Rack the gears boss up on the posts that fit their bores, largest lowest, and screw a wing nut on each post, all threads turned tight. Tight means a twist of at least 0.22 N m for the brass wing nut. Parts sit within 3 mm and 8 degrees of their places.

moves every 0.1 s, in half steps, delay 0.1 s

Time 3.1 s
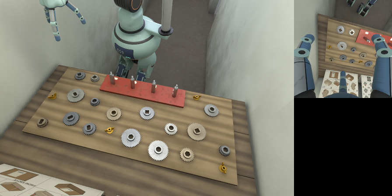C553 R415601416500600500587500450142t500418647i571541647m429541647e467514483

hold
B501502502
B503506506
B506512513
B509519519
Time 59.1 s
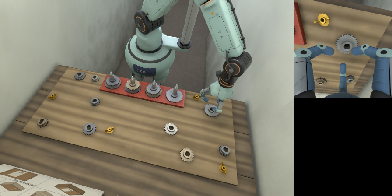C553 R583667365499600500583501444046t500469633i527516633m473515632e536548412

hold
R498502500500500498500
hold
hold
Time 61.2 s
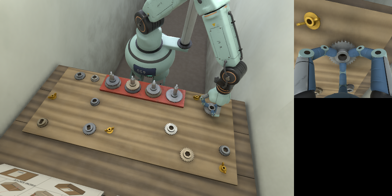C553 R582672366500600500583500444029t500476632i519511632m481511632e535547413

R413428537t500513492i482489487m517490488
R407430540t500514491i480488485m519489486
R405434540
R403438540
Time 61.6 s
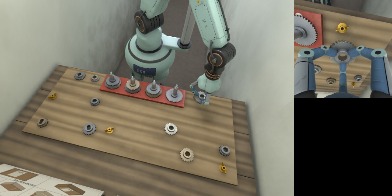C553 R561655375501600499583499444029t500476632i519511632m481511631e519534427

R403456542m518489487
R409476540
R428496530
R452508519
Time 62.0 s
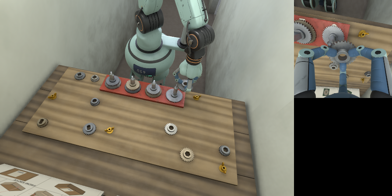C553 R544649383501600499583499444029t500476632i519511632m481511631e507528439

R477510510
R494502503
hold
R500498500500500502500
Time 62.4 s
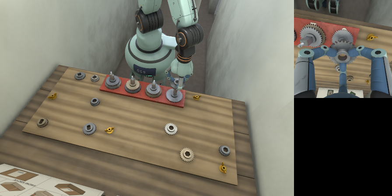C553 R540651384501600500583499444029t500476632i519511632m481511632e506528440

hold
hold
R500512500
R500526500
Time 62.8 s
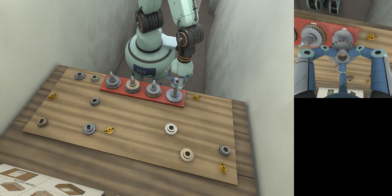C553 R540651384500600500583500444029t500476632i519511632m481511632e507528439

R500532500
R500534500
R500542500
R500548500
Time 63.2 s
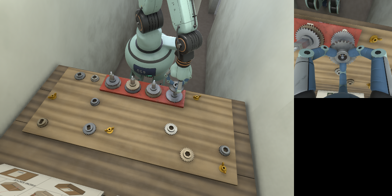C553 R540660384500600500583500444029t500476632i519511632m481511632e510530433

R498550500
R500546500
R500528500
hold
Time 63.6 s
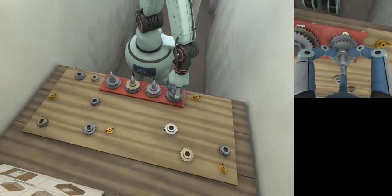C553 R539670384500600500583500444029t500476631i520511632m481511631e513534426

hold
Rt500511494i485491490m514491491
Rt500504498i494496497m505497497
R500498500t500499500i501500500m499500500
R500492500t500497500i503502500m497502500
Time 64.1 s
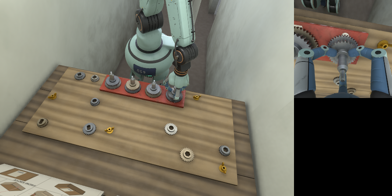C553 R539669384500600500583500444032t500475632i521511632m480511632e513534426

R500474500t500495500i504502500m496502500
R500450498t500493500i506504500m493504500
R499422494t500495500
R498408486t500498501
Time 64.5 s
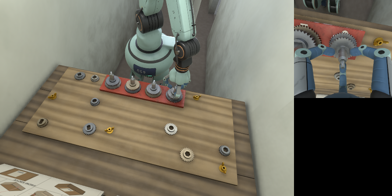C553 R539659384500600500583500444044t500469632i526514632m475515632e509530434

R492426465m499501500
R488458440
R484498412
R480526391
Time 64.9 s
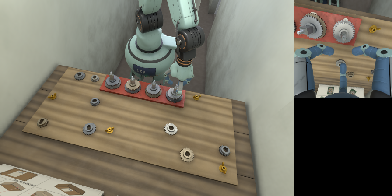C553 R537649372500600500583500444046t500469633i527515632m473516632e508530433

R478546385
R478554387
R479560395
R484562410
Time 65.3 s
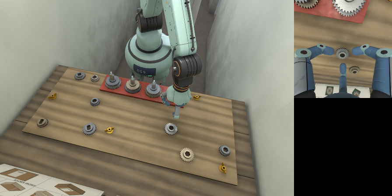C553 R532660348500600501583500444046t500469633i527515632m473516632e512542413

R488558440
R495550471
R499530492
hold
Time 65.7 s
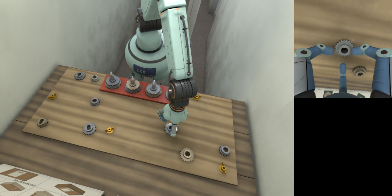C553 R531670340500600500583500444046t500469633i527515632m473516632e513549403

hold
hold
R502516498
R504530496t500504500i496498500m504498500
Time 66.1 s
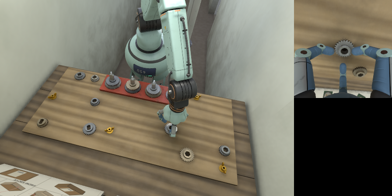C553 R531671340500600500583500444046t500469633i527515632m473516632e513550403

R504536496
R502530498i496498500m504498500
R500518500t500506499i496498500m504498500
Rt500505500i496498501m504498501
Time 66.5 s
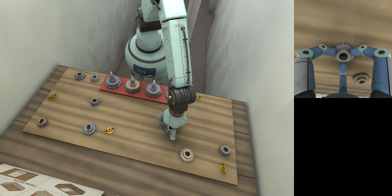C553 R531678339500600500583500444037t500473633i523513632m478513632e514553400

R500500500i496498500m504497500
Rt500503500i501500500m504497500
Rt500501498i496497497m504497497
Rt500507495i487493492m512493492
Rt500509494i483491490m515492490
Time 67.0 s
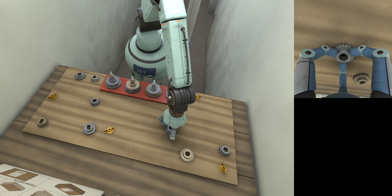C553 R531678339500600500583500444030t500477632i521512632m481511632e514553400

Ri485492491m514493491
R500496500
R502480504
R502458514
R506440539
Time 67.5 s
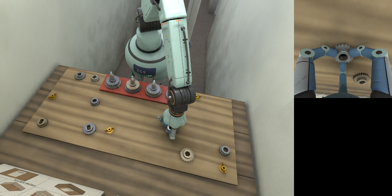C553 R531675340500600500583500444029t500477632i520512632m481511632e514550402

R511432566t500510495i485491491m514492491
R515430586t500511493i483490489m516491489
R516432594t500513492i481489487m518490487
R515436598i481489486m519490486
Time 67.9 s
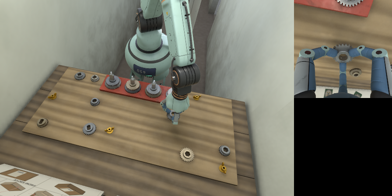C553 R534661354500600499583500444029t500477632i520511632m481511632e512537419

R515438600
R515454600
R516474596
R512496576
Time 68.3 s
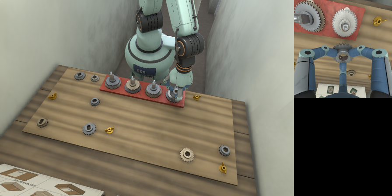C553 R538649375500600499583500444029t500477632i521511632m481511632e507529438

R509510547
R504512523
R501504506
hold
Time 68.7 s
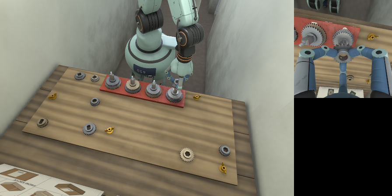C553 R539651384500600499583500444029t500477632i521511632m482511632e506528440

hold
R500512500
R500524500
R500528500
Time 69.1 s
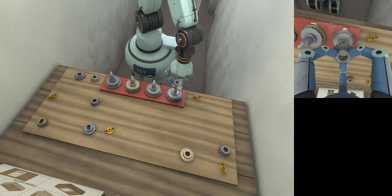C553 R539654384500600500583500444029t500477632i521511632m482511632e507529438

R500528500
R500530500
R500532500
R500536500
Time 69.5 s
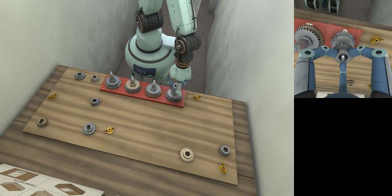C553 R539660384500600500583500444029t500477632i521511632m482511632e510530433

R500534500
R500522500
hold
hold
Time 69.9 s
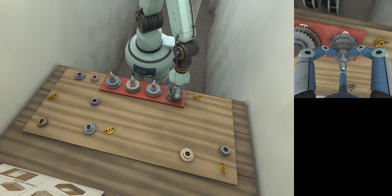C553 R539665384500600500583500444029t500477632i521511632m482511632e511532430

hold
Rt500510494i485491491m514491491
R500498500t500504498i494497497m505497497
Rt500499500i501500500m499500500
R500492500t500497500i503502500m498502500
R500474500t500495500i504502500m496503500
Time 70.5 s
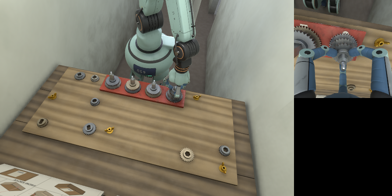C553 R539665384500600500583500444032t500476632i522512632m480511632e511532430

R500454498t500493500i506504500m493504500
R499436490i504503500
R500428478t500497501
R503446452i500501500
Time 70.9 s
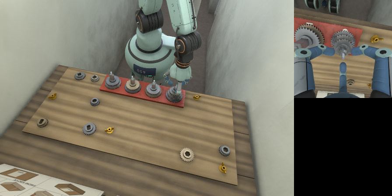C553 R539653383500600500583500444045t500469632i527515632m474515632e507529438

R506474426
R509502400
R510518386
R511528382
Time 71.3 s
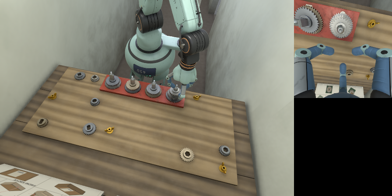C553 R540649366500600500583500444046t500469633i527516632m473516632e511534426

R509532380
R511534381
R511534381
R511534381
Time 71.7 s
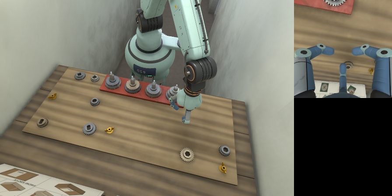C553 R543657337500600501583501444046t500469633i527516632m473516632e517547406

R509534382
R508536394
R508540410
R506544444
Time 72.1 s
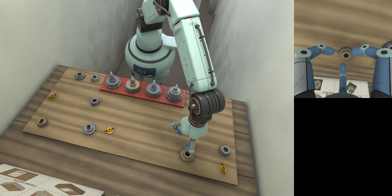C553 R544665314500600501583501444046t500469633i527516632m473516632e521566391

R503542474
R501524492
R500510498
hold
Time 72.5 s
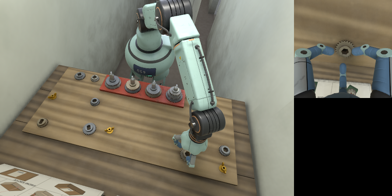C553 R545671311500600500583500444046t500469633i527516632m473516632e522571387

hold
R504514496
R509530493t500504500i496498501m504498501
R507534495
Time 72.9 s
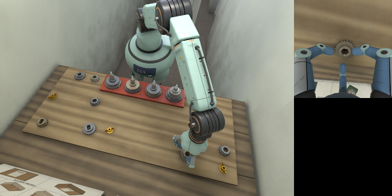C553 R545673311500600500583500444046t500469633i527516632m473516632e523573386

R502530498i496497500m504498500
R500518500t500506500i496497500m505497500
R500508500i496497500m505497500
Ri496497500
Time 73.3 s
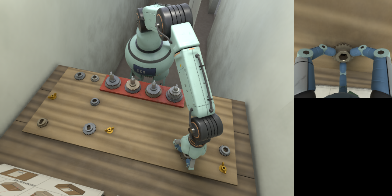C553 R546678310500600500583500444034t500475633i522513633m478513633e523575385

Rt500498500i500500499
Rt500504497i492496495m508495495
Rt500510493i484491489m515491489
Rt500516490i479488484m520489484
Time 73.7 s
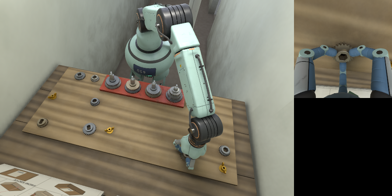C553 R546678310500600500583500444030t500476632i520511632m481510632e523575385

Rt500514491i480489486
R498494502t500514492i481489487m519490486
R493478511
R483462524500502500500
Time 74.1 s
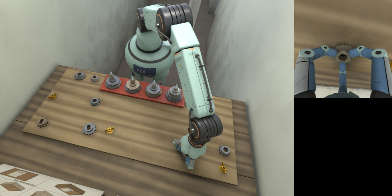C553 R545675312500600500583500444029t500477632i519511631m481510632e523573386

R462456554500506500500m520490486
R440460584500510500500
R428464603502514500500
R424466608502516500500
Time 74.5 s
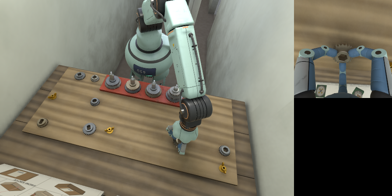C553 R532667330500600500578500437029t500477632i519511632m481510632e515555398

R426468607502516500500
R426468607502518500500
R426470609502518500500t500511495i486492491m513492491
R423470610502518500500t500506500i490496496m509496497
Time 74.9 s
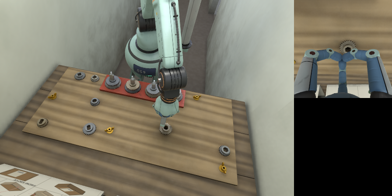C553 R516660353501600499569499428001t500490625i507502625m493502624e507539415

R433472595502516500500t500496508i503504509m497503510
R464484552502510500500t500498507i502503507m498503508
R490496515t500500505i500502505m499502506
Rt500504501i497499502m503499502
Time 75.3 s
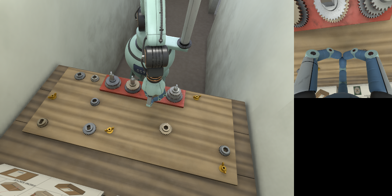C553 R509657363501600499565499424005t500488633i509505632m492505632e503533426

Rt500505500m504498500
Rt500505500i496498500m504498500
Rt500495500i506503499m494503499
R500500500t500482500i516509499m484509499
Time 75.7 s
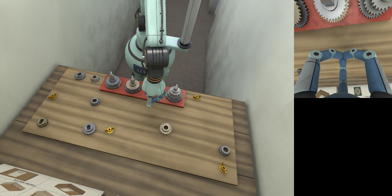C553 R509657363501600500565500424001t500491633i507504634m493504634e503533426

Rt500479500i519511499m480511499
Rt500483500i515509500
hold
hold
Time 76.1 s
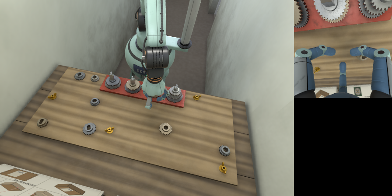C553 R509657363500600500565500424043t500470633i525515633m474514633e503533426

hold
R509492487
R519486472500498502500
R534498449500494502500
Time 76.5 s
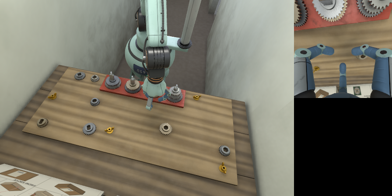C553 R511656360500600500565500424046t500468633i526515633m473515633e504534425

R546514429500490500500
R551526419500488500500
R551530423500490500500
R539530442498494500500
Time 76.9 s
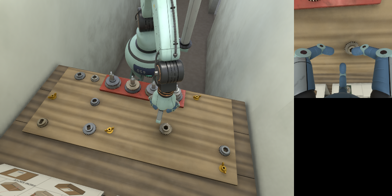C553 R522660344499600501571501429046t500469633i526515633m473515633e509542411

R524526462498496498500
R510516483
R502506496
R500500500498500500500
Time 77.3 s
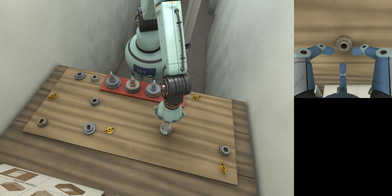C553 R525664339500600500572500430046t500469633i526515633m473515633e510546406

hold
R500502500
R502520500
R502538500
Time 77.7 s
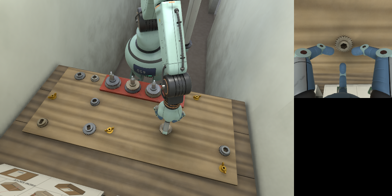C553 R525666339500600500572500430046t500469633i526515633m473515633e510547406

R502546500
R502546500t500504500i496497500m505498500
R502540500
R500532500i496497500m505498500
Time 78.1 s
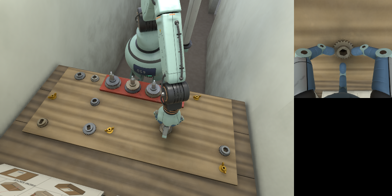C553 R525675339500600500572500430040t500471633i524514633m476514633e511551401

R500518500t500506500i495498500m505497500
Ri495498500m505497500
Ri500501500m505497500
Rt500499499i499499499m501499499
